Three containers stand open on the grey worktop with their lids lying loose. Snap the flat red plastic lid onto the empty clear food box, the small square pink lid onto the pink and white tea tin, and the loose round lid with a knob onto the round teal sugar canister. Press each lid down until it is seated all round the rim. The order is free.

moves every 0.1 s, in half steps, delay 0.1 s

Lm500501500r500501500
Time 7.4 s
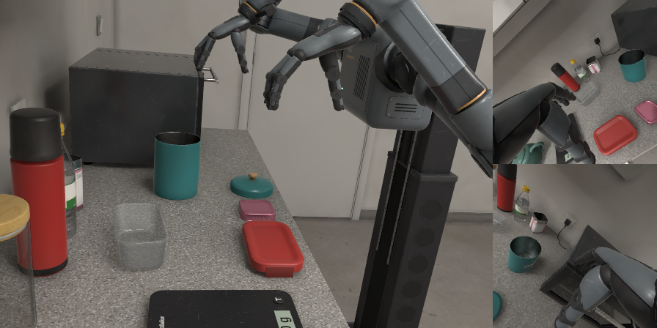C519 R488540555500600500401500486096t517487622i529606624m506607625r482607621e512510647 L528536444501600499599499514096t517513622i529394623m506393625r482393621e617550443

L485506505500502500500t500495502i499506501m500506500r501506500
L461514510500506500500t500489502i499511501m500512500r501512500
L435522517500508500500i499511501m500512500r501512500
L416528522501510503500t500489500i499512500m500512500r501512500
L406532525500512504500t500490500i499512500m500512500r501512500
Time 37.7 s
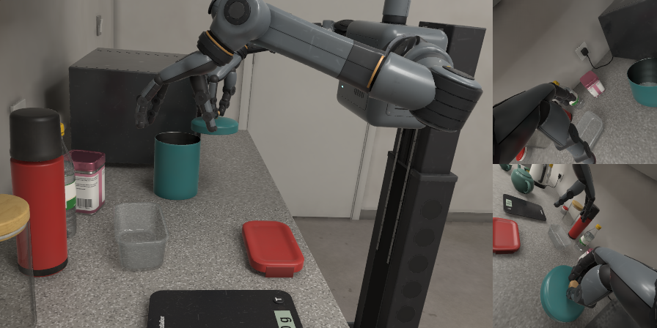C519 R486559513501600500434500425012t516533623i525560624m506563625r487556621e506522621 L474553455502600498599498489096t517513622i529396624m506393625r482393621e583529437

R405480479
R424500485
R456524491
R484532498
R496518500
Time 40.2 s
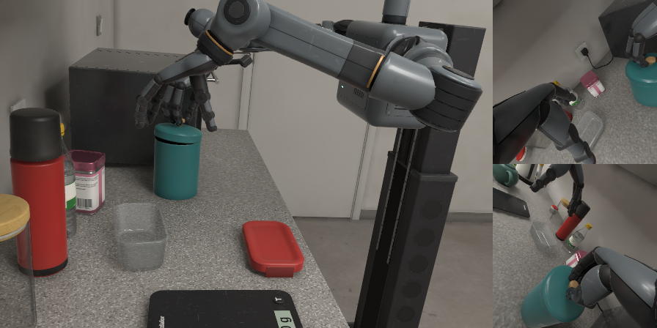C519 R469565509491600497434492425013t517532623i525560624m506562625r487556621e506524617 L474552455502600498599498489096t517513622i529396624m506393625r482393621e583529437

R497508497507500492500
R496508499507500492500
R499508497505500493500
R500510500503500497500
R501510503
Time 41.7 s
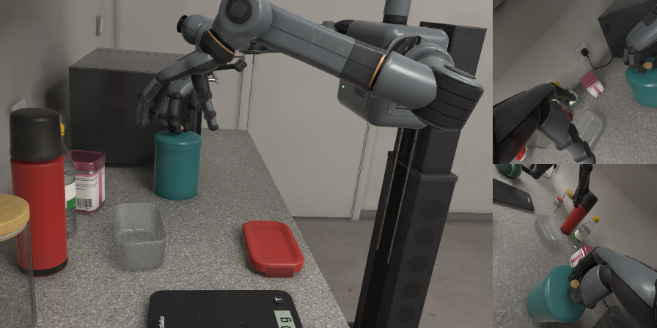C519 R468570509497600502434499425012t516533623i525560624m506563624r487556621e506525613 L475552456501600498599498489096t517513622i529396624m506393625r482393621e583529437

R498542499
R498546499
R493504495500500500500
L491506494
R493506495
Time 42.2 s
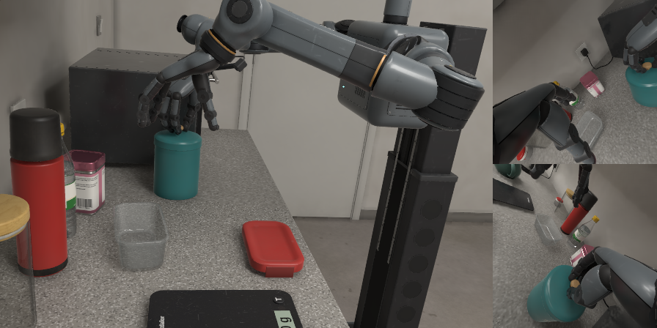C519 R468570509497600502433499425012t516534623i525560624m506564625r487556621e506525613 L474552455501600498599498489096t517513622i529396624m506393625r482393621e583529437

hold
hold
hold
L498502499
R500506500
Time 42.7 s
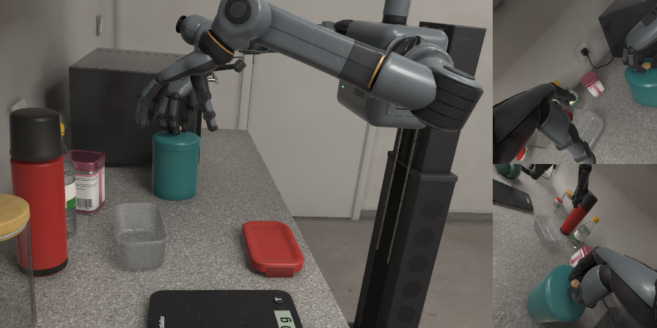C519 R468570508496600501434499425012t516534623i525560624m506564625r487556621e506525613 L474552455501600498599498489096t517513622i529396624m506393625r482393621e583529437

R500508500
R500512500
R500516500
R500522500
R500526500
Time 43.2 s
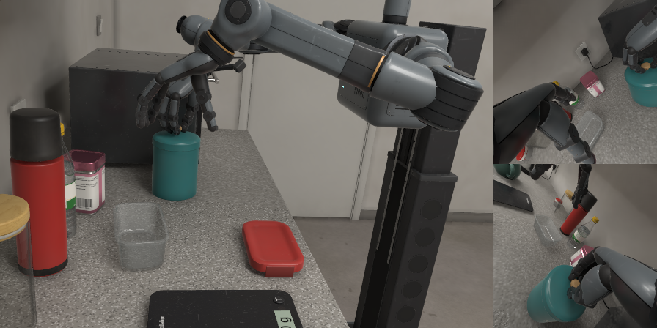C519 R468570508496600501433498425012t516534623i525560624m506564625r487556621e506525613 L474552455501600498599498489096t517513622i529396624m506393625r482393621e583529437

R497530501
R497536501
R497540501 L494504498
R497544501
R498550499 L493504497
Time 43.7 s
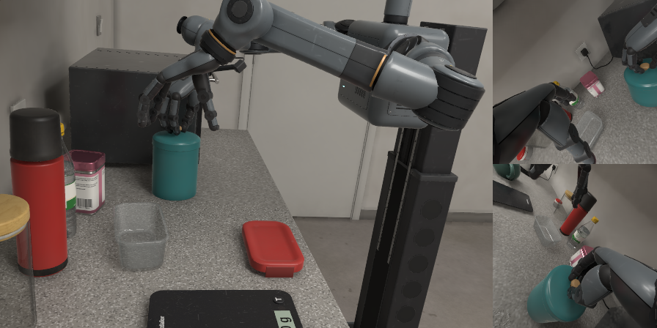C519 R468570508496600500433497425012t515534623i525560624m506565625r487556621e506525613 L475552456501600498599499489096t517513622i529396624m506393625r482393621e583529437

R498554499
R497558501
R491506494501500498500
L490508494
hold
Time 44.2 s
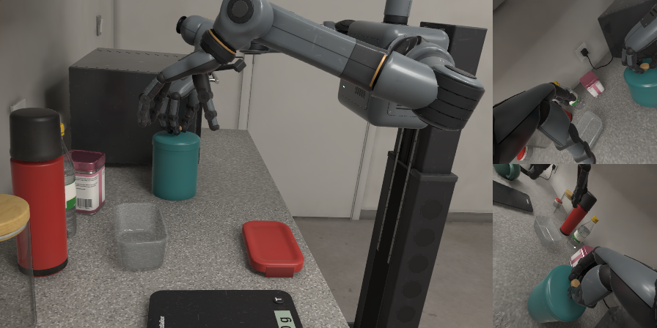C519 R467570508497600500433498426012t515534623i525560624m506565625r487556621e506525612 L474552455501600498599498489096t517513622i529396624m506393625r482393621e583529437

R499508502499500502500 L500498500
hold
hold
hold
R500504500t502508498i500495499m500495499 L519518497500496500500
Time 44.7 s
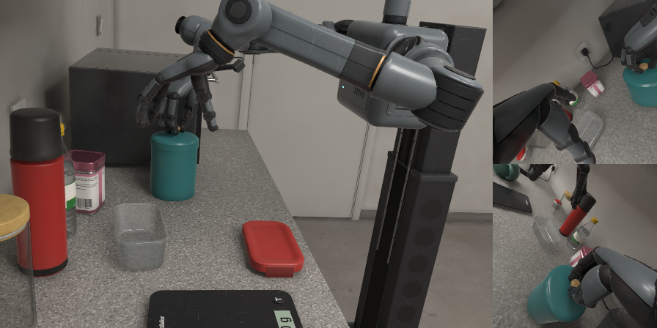C519 R467570507496600499433497425012t515535623i525560624m506565625r487556621e506525612 L474552455501600498599498489096t517513622i529396624m506393625r482393621e583529437

R499500502t500501500i500500501m500499500 L543536494500492500500
R499498502t500499500i500501500m500501500r500501500 L564548491498490499500
R500498500t500499500i500501500m500502500r500502500 L577554492499490502500e584514500
R500496500t500498499i500502499m500502499r500503500 L583562492499490502500e592550507
R500490500t500498499i500503499m500503499r500504500 L584564489499488502500
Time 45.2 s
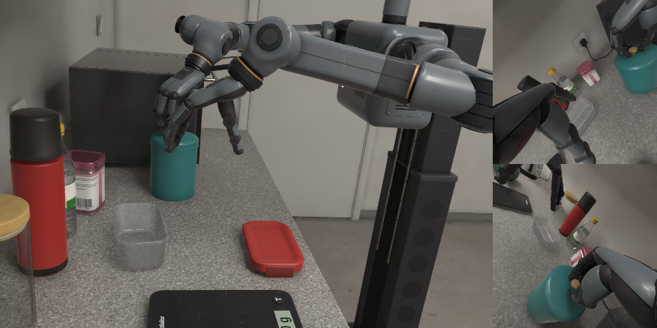C519 R467569507496600500433497426017t515532623i525563625m506567625r486558621e506525613 L491565453500600498600500498096t517513622i529396624m506393625r482393621e604531437

R500470500t501491500i501510499m500508499r499508500 L585564487499488502500
R501448503t501486501i501514500m500511500r499513500 L586564485500488500500
R515432517501500498500t501487501m500507500 L586562485500488500500
R530426532i500505501r499510500 L582560488499488502500
R547434549501500498500r499507500 L568550491499490502500
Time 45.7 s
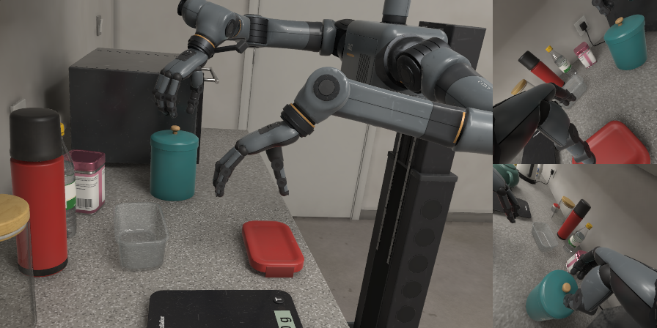C519 R470555510497600500433498426044t516518623i526577625m506578625r485572621e505518616 L514582449497600498599504510096t517513622i529396624m506393625r482393621e629546447

R560444561500498496500 L550536494500494500500
R563452564 L527520498
R561458561501500496500r500501500e508490559
R551466551501500496500e509490547
R537476537e508490533
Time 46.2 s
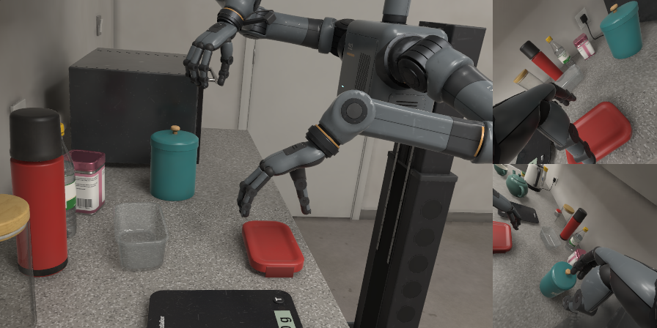C519 R485543525499600499434498425045t516516623i526577625m506577625r485577621e507514630 L521586448496600498599504512096t517513622i529396624m506393625r482393621e637548452

R520486519
hold
R500500500
R500502500501500498500
hold
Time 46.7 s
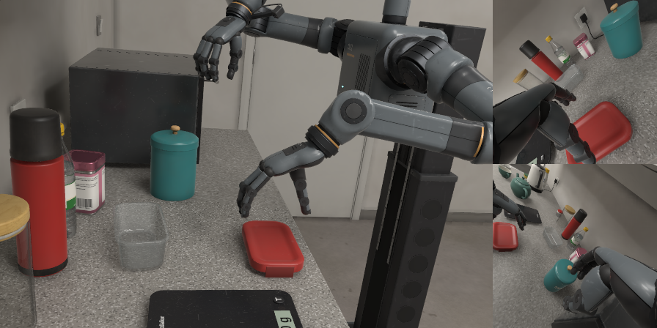C519 R489541529500600500434499425045t516516623i526577625m506577625r485577621e508513635 L521587448497600498599504512096t517513622i529396624m506393625r482393621e636549451

R499500502 Lt500502499i501495498m500498499
Lt500510496i501487494m500492496r500496498
Lt500517491i502480487m500484490r499492495
Lt500519487i502480485m500484488r498483488
Lt500514490m500485488r498481486
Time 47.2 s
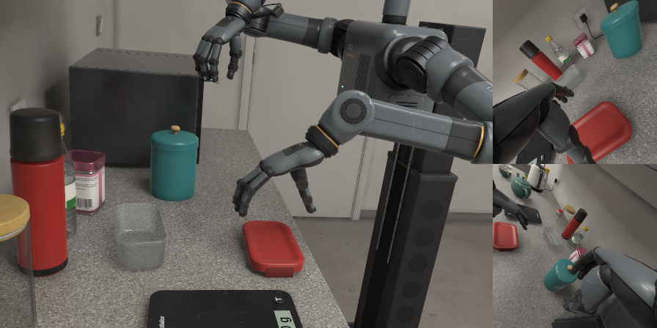C519 R489541529500600500434500425045t516516623i526577625m506577625r485577621e508513635 L521587448497600498599504512096t517530613i531378613m506379616r481384615e636549451

Lt500507494i501493493m500490492r499487490
Lt500503497r499493494
hold
Lt500501498
Lr500499499
L502506501500498500500t500497502i500503503m500504503r500504503
